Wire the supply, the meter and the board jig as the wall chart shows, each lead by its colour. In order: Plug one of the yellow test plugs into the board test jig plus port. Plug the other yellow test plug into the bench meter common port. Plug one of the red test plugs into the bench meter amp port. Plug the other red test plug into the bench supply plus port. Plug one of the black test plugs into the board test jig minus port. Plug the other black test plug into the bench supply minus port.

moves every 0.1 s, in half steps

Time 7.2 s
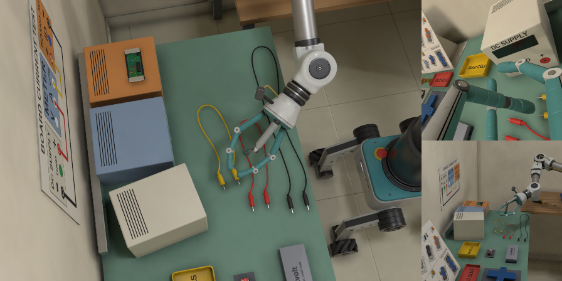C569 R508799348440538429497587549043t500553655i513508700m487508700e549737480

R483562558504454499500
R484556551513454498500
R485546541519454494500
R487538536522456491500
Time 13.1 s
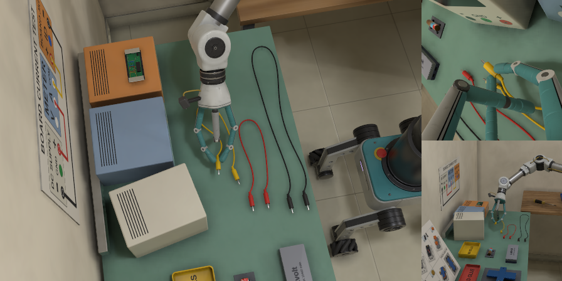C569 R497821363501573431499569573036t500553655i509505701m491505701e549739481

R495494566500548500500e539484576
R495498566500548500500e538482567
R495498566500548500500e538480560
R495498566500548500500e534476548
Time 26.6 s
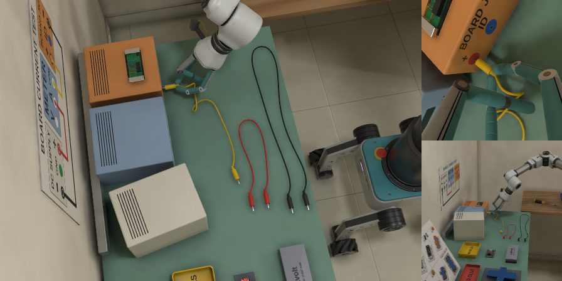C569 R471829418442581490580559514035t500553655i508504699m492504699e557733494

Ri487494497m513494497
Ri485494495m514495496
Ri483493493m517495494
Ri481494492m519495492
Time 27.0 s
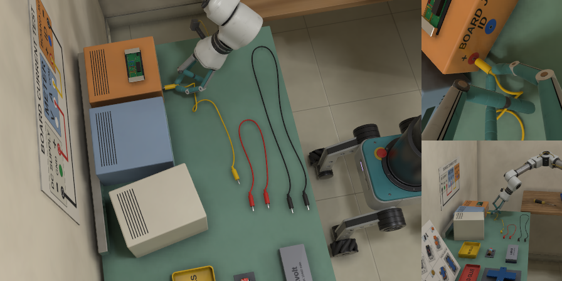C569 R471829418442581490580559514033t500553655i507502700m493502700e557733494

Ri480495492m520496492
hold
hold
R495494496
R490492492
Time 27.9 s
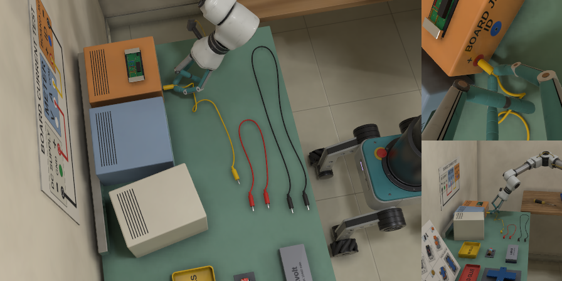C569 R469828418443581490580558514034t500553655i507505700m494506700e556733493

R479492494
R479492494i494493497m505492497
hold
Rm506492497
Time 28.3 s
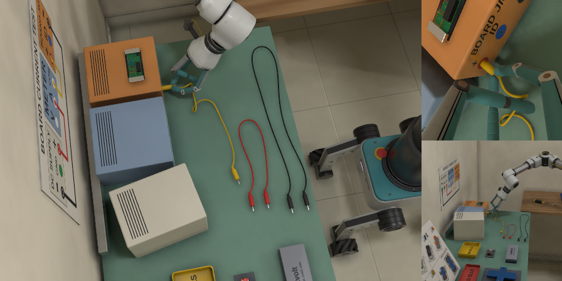C569 R467827417443581490580558514036t500553655i507507700m493507700e556733492

R489498496
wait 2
R498500499
R506502500
R513502500
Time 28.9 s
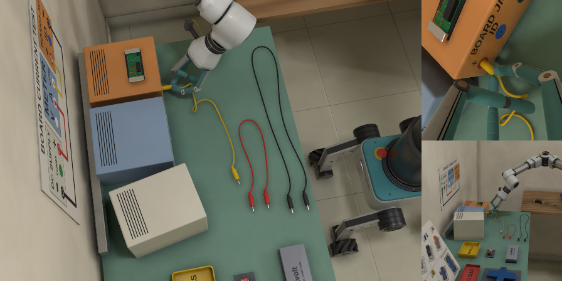C569 R467827417443581490580558514036t500553655i507507699m493507699e556733492

R516502502e505498508
R515500501i494496497e504496506
Ri495499498m505498498
hold
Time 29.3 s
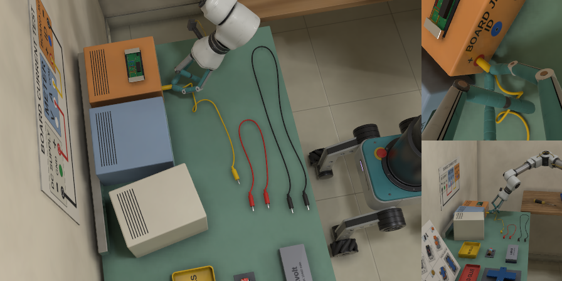C569 R469828418442581490580559514031t500553655i506500698m494499698e557733493

Ri496500499
Rm504499498
Ri496499498
Ri508505499m491505499
Ri507505498m493505498
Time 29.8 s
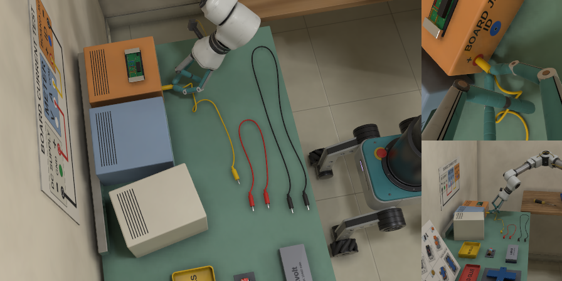C569 R469828418442581490580559514032t500553655i506500697m493500697e557732493

Ri509505499m491506500
Ri504504502m497504502
Ri501503503m500503503
hold
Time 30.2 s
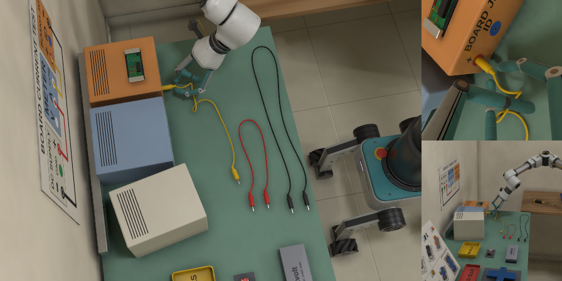C569 R470828418442581490580559514044t500553655i515507699m485507699e557732493

hold
hold
Rm501501500
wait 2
R507486498500494500500
R511474500500488500500
R517460500500480500500
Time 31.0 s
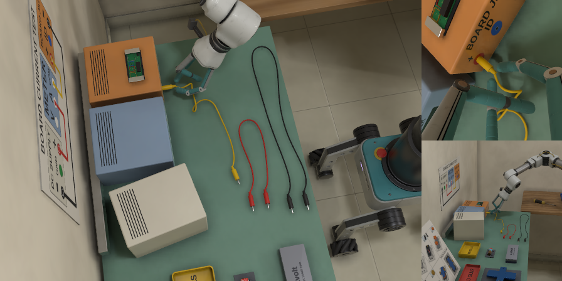C569 R470827418442581489580559515044t500553655i514507699m487508699e558732494

R525456496499474502500
R531460486499464502500
R532466476499458502500
R533478467499452504500
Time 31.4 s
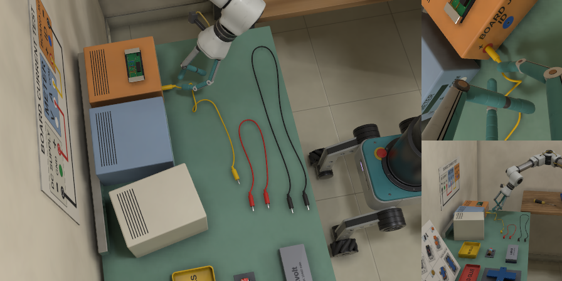C569 R474820416445580478575559530044t500553655i514507699m487508699e562732501

R534488459497452503500
R533496457497450503500e511528523
R533498455497450503500
R533500455497450503500
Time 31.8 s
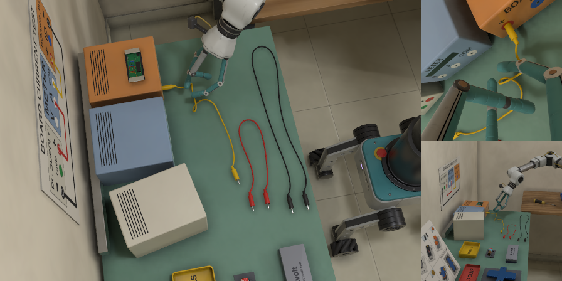C569 R480819408452579463563561549044t500553655i514507699m487508699e564735505

R534500453496450505500
R532500454496450505500
R532500454497450503500
R530498451495450502500
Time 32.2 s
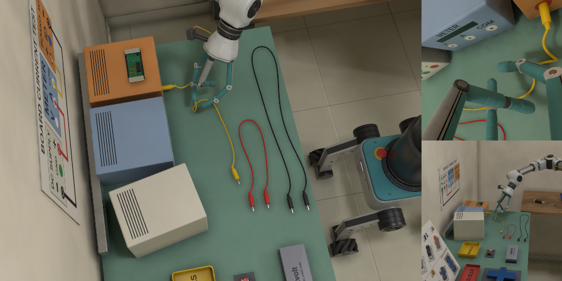C569 R486819400463578449545563563044t500553655i514507699m487508699e564742506

R530500451495450502500
R530500451495450502500
R530500451495450502500
R531498450495450502500
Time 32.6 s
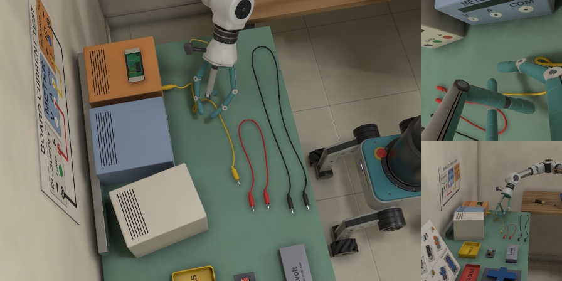C569 R491819391479576439526565572044t500553655i514507699m487508699e562750504

R531498450495450502500
R531498450495450502500
R528500451496450501500e471532456
R529502449496450501500e468528448
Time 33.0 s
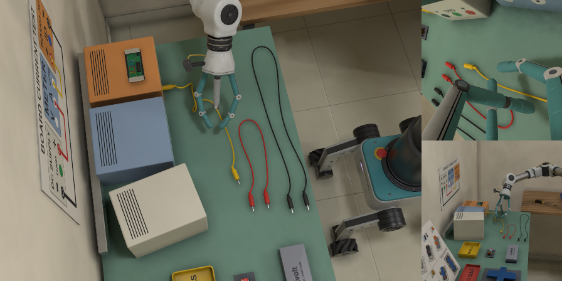C569 R497819383497575433504567574044t500553655i514507699m487508699e557756499

R527504448496452501500
R523508447496456501500
R519512447496462501500
R512518449498468499500
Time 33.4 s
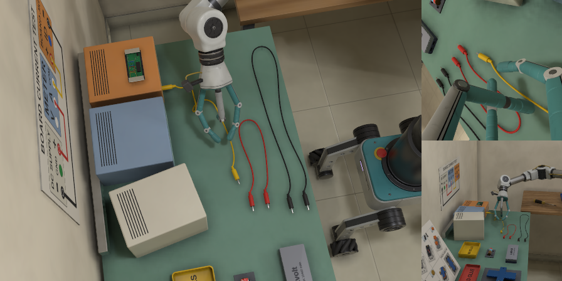C569 R502821374515573433485569571044t500553655i514507699m487508699e552760489

R509522452500474500500
R504518459500480500500
R503516469500486500500
R502510482
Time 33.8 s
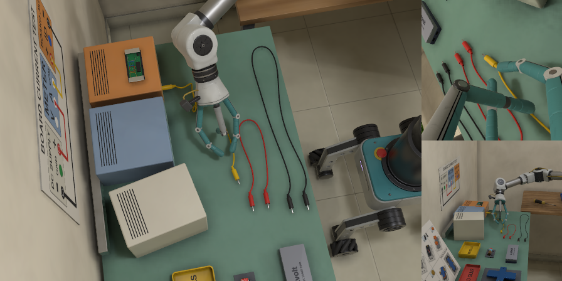C569 R504824368523573435476569568044t500553655i514507699m487508699e548763479

hold
hold
hold
R508504490
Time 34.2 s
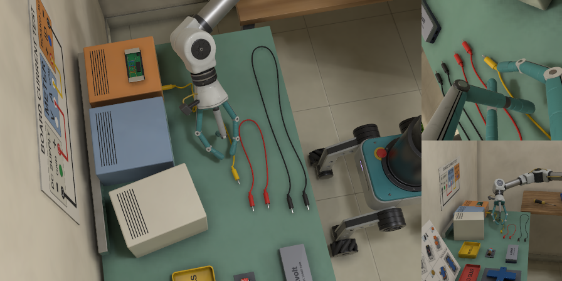C569 R504825366525572436475569568044t500553655i514507699m487508699e548764478

R513510481
R519520471
R522528463
R522534463
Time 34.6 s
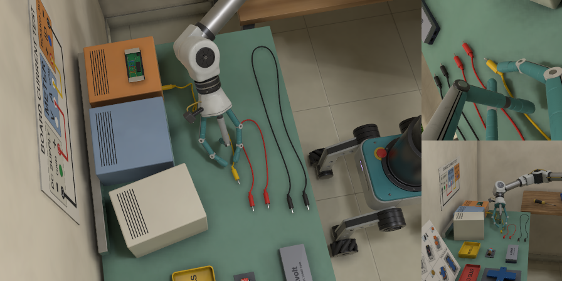C569 R506829362525572436475569568044t500553655i514507699m487508699e547765476

R520534469
R514528479
R509520488
R505512493
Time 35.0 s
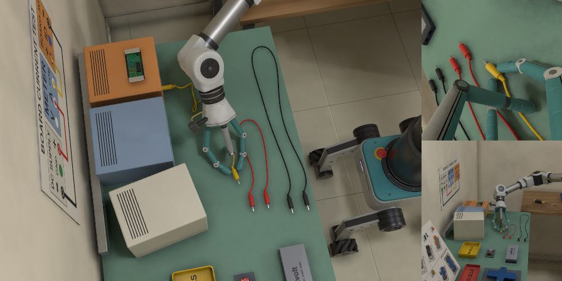C569 R508834359525572436475569568044t500553655i514507699m487508699e547768474

hold
R503500499
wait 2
Ri496498501m504497500
hold
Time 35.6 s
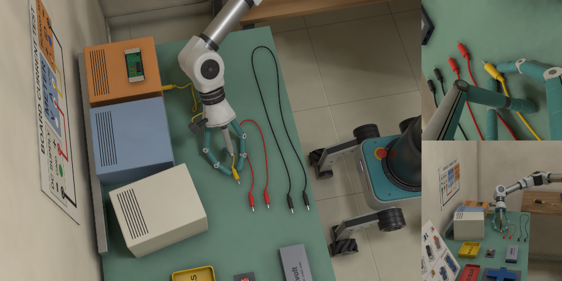C569 R508834359524572436475569568042t500553655i513507699m488507699e547769474

Ri495498500m505497500
Ri494498499m505497500
Ri493498500m505498501
Ri493499500m506499500
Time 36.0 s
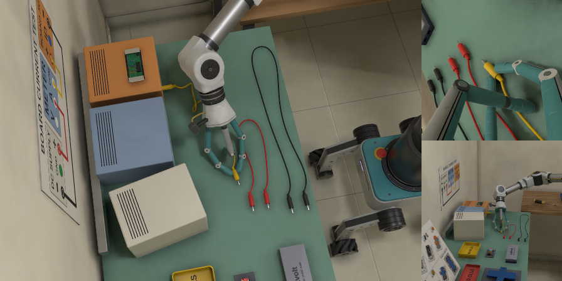C569 R508834359524572436475569568038t500553655i511505700m490505701e547769474

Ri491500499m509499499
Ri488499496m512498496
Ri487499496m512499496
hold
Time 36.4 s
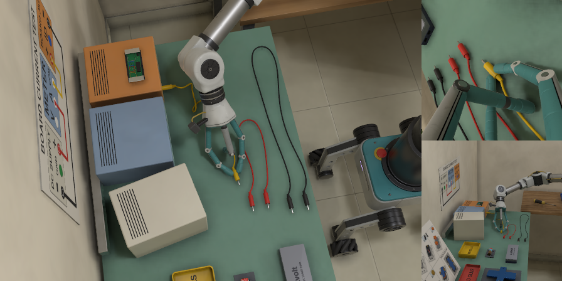C569 R508834359524572436475569568037t500553655i509504701m490504702e547769474

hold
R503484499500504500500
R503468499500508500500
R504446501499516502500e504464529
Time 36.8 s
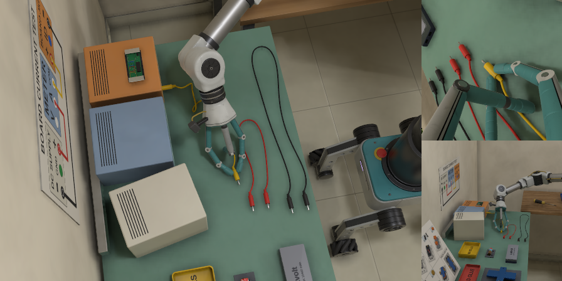C569 R508833359523572435476569568037t500553655i509505701m490505702e547768475

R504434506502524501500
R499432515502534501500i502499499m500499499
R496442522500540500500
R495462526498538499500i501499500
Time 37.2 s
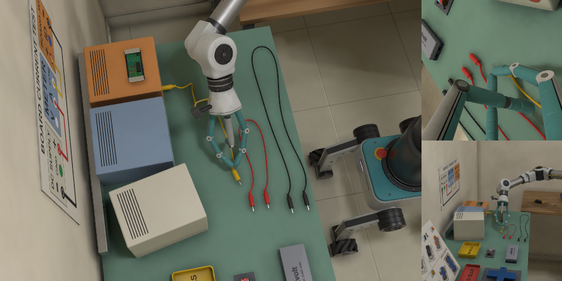C569 R507822360512573433488568572032t500553655i506504699m494504700e549759483

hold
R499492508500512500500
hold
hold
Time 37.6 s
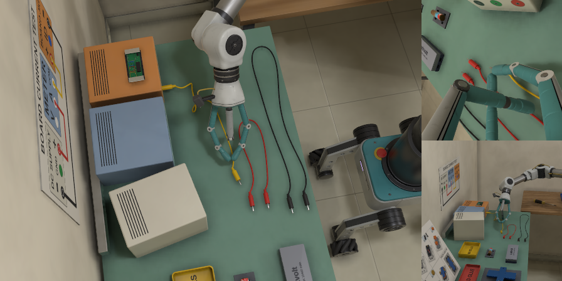C569 R506820363504573431496569572032t500553655i506503700m494504700e551757487

hold
Ri505503500m494503500
Ri504503499m495503499
Ri505503499m494503500
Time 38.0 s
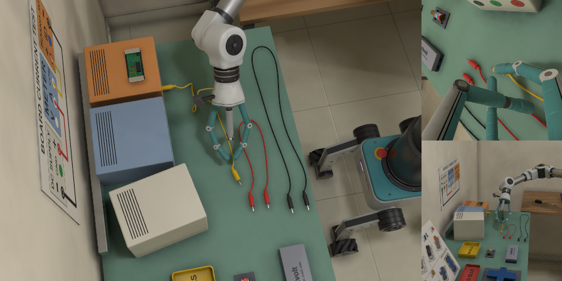C569 R506820363504573431496569572039t500553655i510506699m490506699e551757487

Ri504502500
hold
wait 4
R503500497500496500500
R503504497500490500500
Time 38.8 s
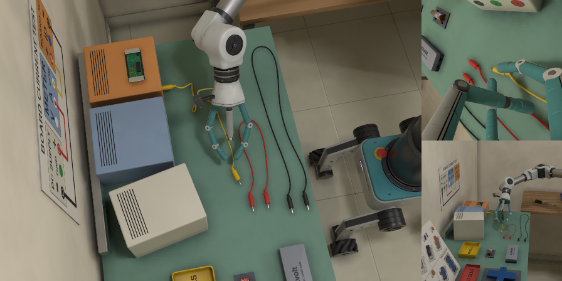C569 R506820363504573431495569572043t500553655i513508699m487507699e551757487

R502508494500484500500
R500512494500478500500
R501514492499474502500
R502514490499470502500
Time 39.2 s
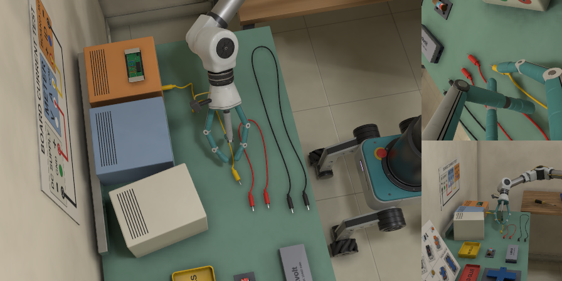C569 R506822362512572432487569571043t500553655i513508699m487507699e549760484

R503516491500470500500
R504518489500470500500
R503524486502470501500
R506530483502472501500
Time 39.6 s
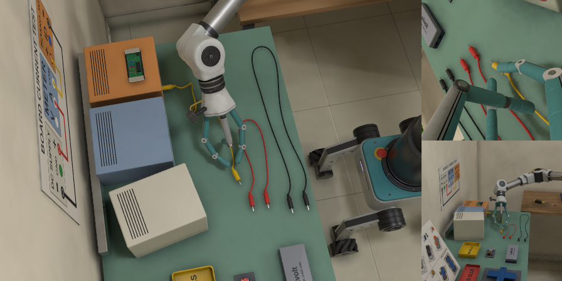C569 R507826361524572435475569568043t500553655i513508699m487507699e547764476

R507536481
R509540482500490500500
R509536488
R507528492
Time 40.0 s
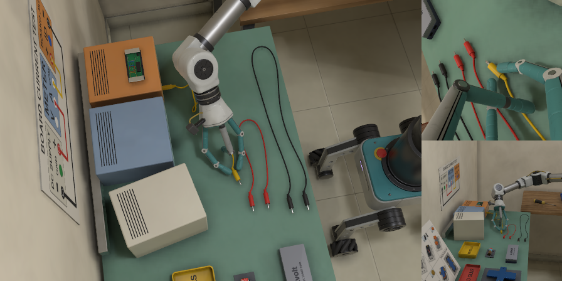C569 R508832358529572438469569566043t500553655i513508699m487507699e546768471

R504516495
hold
hold
hold
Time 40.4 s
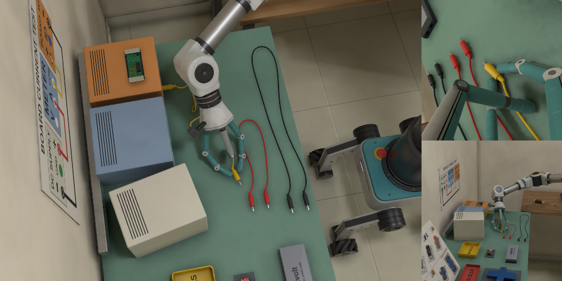C569 R509835358529572438469569566043t500553655i513508699m487507699e546769470

Ri495497501m505497501
hold
R503498499i494497500m506497500
Ri492497498m508497498
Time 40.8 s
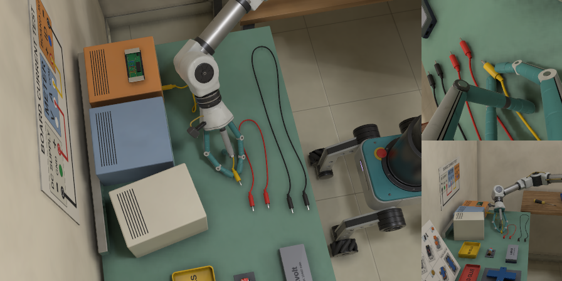C569 R509835358529573438469569566038t500553655i511505701m490505701e546769470

Ri490497497m510497497
Ri489497496m511497496
Ri488498496m512498496
Ri487499496m513499496
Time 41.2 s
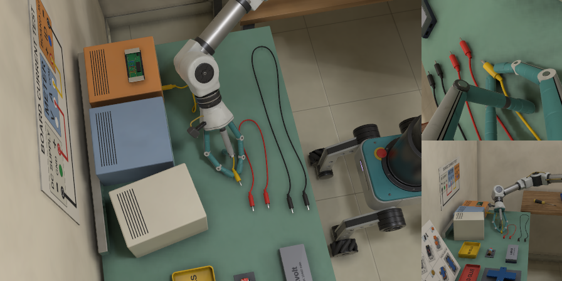C569 R509835358529573438469569566037t500553655i510504701m490504700e546769470

Ri487500496m513501496
hold
hold
R503484499500504500500
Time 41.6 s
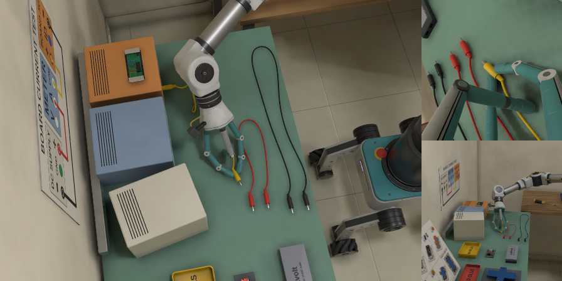C569 R509835358529573438469569566037t500553655i510505701m491505701e546769470

R502468501500508500500
R503446503499516502500
R504434506501524503500e508458543
R502434513500532500500e514452556
